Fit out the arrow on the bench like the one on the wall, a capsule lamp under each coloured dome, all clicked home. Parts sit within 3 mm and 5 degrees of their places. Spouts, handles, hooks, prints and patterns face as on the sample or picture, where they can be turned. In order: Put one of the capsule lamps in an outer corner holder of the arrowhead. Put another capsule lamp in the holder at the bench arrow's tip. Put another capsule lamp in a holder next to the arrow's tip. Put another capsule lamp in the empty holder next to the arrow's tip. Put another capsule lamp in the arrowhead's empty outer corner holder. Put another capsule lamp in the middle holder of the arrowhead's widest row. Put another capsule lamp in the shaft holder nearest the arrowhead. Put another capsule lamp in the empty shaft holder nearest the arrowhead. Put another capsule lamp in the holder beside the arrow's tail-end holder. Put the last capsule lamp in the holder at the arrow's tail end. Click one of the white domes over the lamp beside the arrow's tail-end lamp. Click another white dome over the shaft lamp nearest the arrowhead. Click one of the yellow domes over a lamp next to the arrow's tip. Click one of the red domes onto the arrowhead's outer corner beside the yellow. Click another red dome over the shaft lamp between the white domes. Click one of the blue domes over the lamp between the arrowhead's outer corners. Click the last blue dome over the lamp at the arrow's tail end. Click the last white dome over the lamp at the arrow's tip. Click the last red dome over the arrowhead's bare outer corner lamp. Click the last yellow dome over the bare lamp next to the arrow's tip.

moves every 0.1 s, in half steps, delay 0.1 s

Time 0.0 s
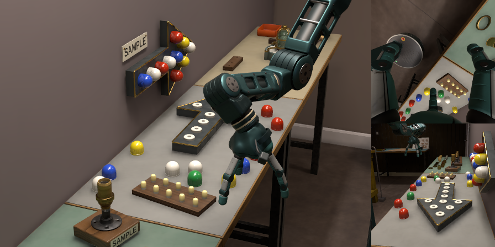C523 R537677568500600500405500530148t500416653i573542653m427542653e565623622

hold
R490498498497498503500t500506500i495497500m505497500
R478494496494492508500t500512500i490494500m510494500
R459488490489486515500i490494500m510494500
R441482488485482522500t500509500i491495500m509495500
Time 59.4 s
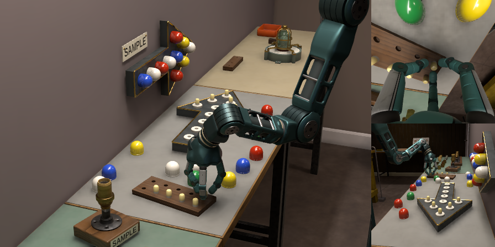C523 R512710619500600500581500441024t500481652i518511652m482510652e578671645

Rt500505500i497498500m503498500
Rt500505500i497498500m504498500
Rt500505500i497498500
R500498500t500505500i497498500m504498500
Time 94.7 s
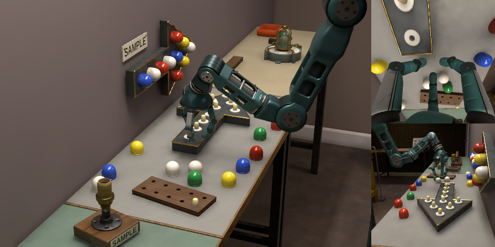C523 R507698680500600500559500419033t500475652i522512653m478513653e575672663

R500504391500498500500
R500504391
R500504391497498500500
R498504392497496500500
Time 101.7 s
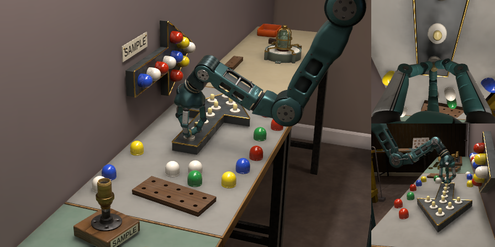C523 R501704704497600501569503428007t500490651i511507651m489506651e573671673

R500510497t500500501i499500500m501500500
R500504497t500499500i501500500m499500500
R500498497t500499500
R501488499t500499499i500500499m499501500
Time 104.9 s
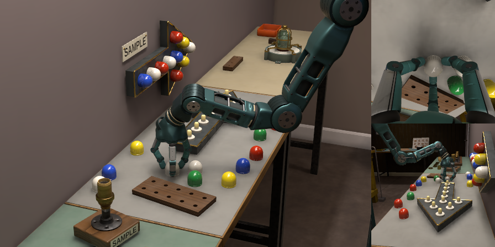C523 R489713660500600501590500456039t500472653i524514653m476514653e569669660

Rt500506498i491495496m509495496
Rt500519491i475486486m525485486
R499500499t500530483i463478473m538478473
R499490499t500532481i461477470m539477470
R501476501t500531482
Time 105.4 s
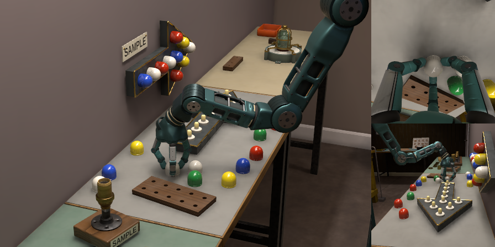C523 R489713660500600501590500456035t500475652i523513652m478512652e569669660

R503464513499508501500i461478471m538478471
R507456529500516500500
R515454553500526500500
R522454576500532500500
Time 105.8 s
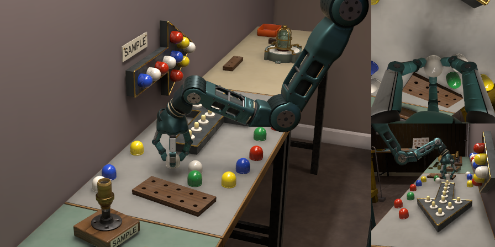C523 R490706663500600500587500451034t500475652i523513652m479512652e568669660

R530456594499536499500
R531460601499536499500
R531468604501536499500
R530472607501538499500
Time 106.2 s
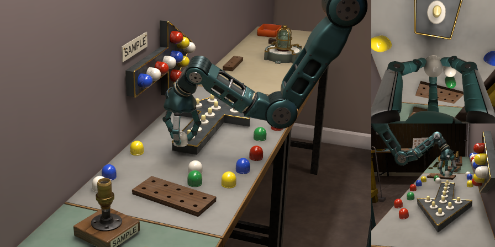C523 R496696682500600499572500431034t500475652i523513652m479512652e567669666

R532478605501538499500
R531484604501536499500
R528494598501534499500
R525502585500530500500
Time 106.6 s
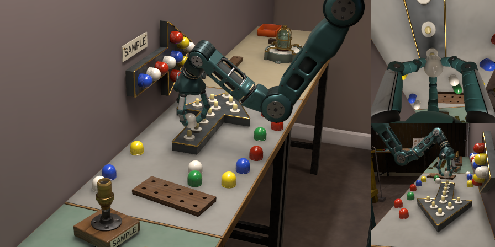C523 R503691708500600500547500412034t500475652i523513652m479512652e566667677

R518512559500522500500
R512520535501516499500
R505518514
R501508504
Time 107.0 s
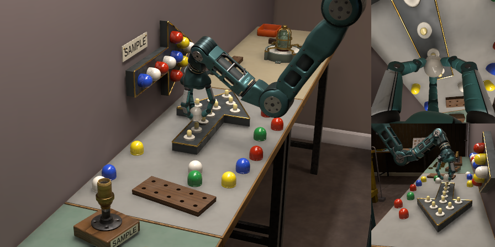C523 R507694719500600499534499406034t500475652i523513652m479512652e566667680

R500502500501500501500
hold
hold
Rm538479471
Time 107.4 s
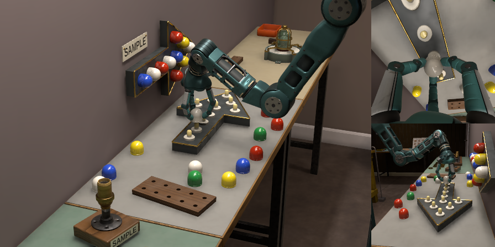C523 R507695719500600500533500405034t500475652i523513652m479512652e567667680

R499502499m538479471
R500512497m538479471
R500524497m538480471
R501530499m538480471
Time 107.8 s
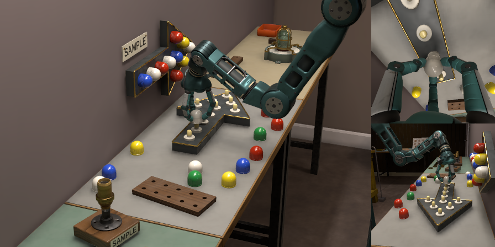C523 R507697719500600500533500406034t500475652i523513652m479512652e568668679

R501528499m538480471
R500524500m538480472
R500520500m538480472
R500520500m538480472
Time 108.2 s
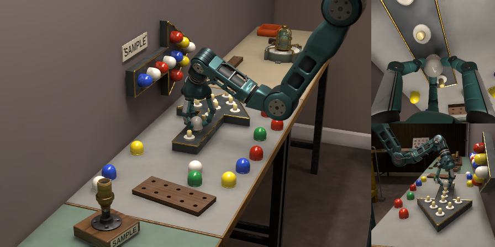C523 R507703719500600500533500406034t500475652i523513652m479512652e570669678

R501520499m538480471
R501522499m538480472
R503528497m538480472
R504536496i462478473m538480473
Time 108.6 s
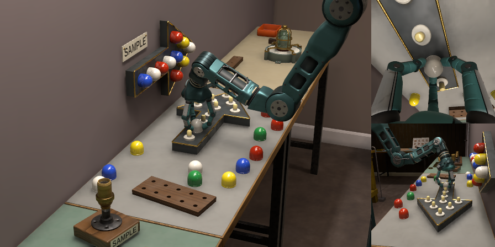C523 R507705719499600501533501406034t500475651i523513651m479512651e571669678

R504540496
R504540496
hold
hold
R503524497t500516493i479488490m521488489
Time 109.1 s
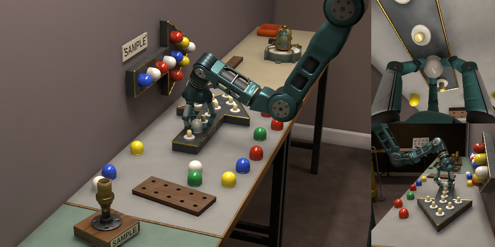C523 R507705719498600502533502406034t500475651i523513650m479512651e571669678

R499510499t500500501i499500500m501500500
R497504500t500499500i500500501m499500500
R499498499t500499500i501500500
R499488499t500498499m499501500
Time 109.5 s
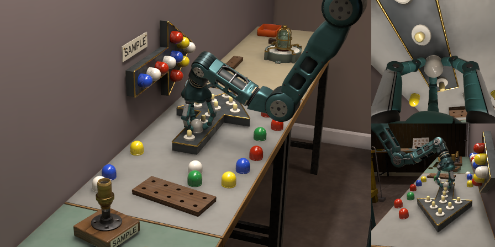C523 R507705719500600500533500405038t500473652i525514652m477513652e570669678

R499474499t500498500i501500500m499501500
R500458494t500491500i507504500m491505500
R501452483t500491501i508505501m490506501
R500460452
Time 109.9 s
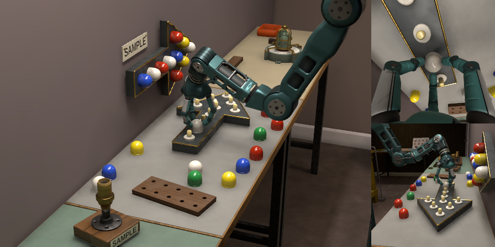C523 R507698718500600500533500406048t500467652i528516652m473516652e568668678

R499474421t500497501
R500490401
R498500392t500499500
R498508392
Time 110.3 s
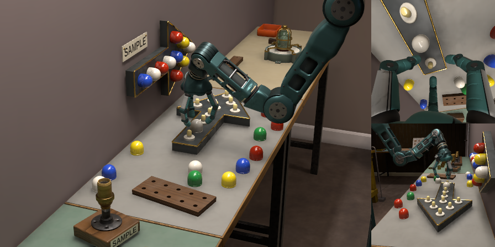C523 R507693703499600501533501406060t500462652i533519652m467519652e569669673

R499512394499502499500
R499518394
R499520399
R500522409
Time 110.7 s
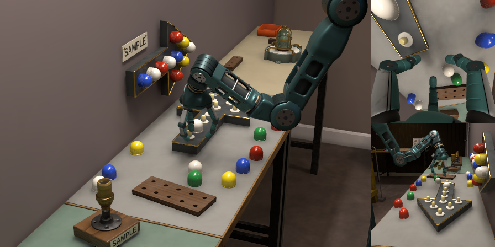C523 R506696677500600501532501405060t500461652i533519652m467519652e570670661

R500524422
R499524445
R499520466
R500514484
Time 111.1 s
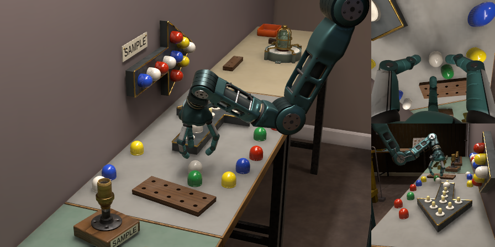C523 R506701662500600501532501405060t500461652i533519652m467519652e571670657

R500508494
hold
hold
hold
R500516503t500504500i496498500m504497500
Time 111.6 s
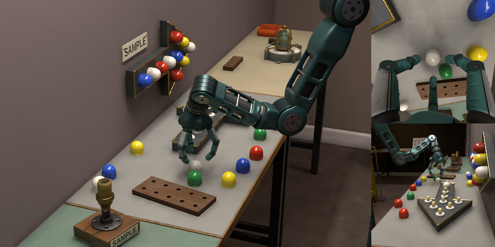C523 R506703661500600500532500405060t500461652i533519652m467519652e571670657

R498534504
R500540503t500504500i496498500
R501536501t500504500i496498500m504497500
R500530500t500504500i496498500m504498500
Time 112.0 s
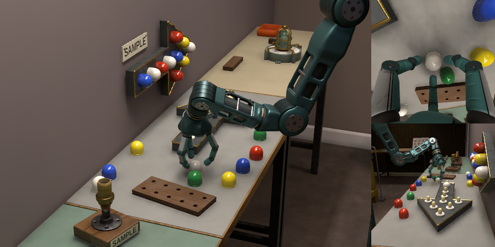C523 R506708661500600500532500405052t500465652i530517652m470517652e573671657

R500520500t500504500i496498500m504498500
R500508500t500504500i496498500m504498500
Rt500504500i496498500m504498500
Rt500504500i496498500m504498500
